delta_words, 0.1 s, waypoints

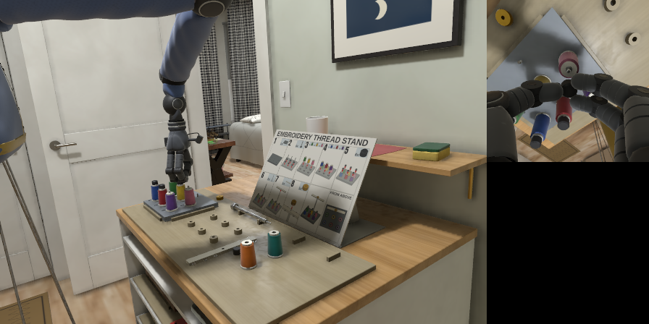R -235 297 1141, -1 100 -1, -21 -1 -98, 9, tips 0 -18 158, 15 13 160, -15 14 160. Camera 422, -2 21 98, 100 8 0

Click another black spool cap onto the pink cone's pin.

R right 6 down 2 tipnear 2 close 9t500506498i500494497m500493496
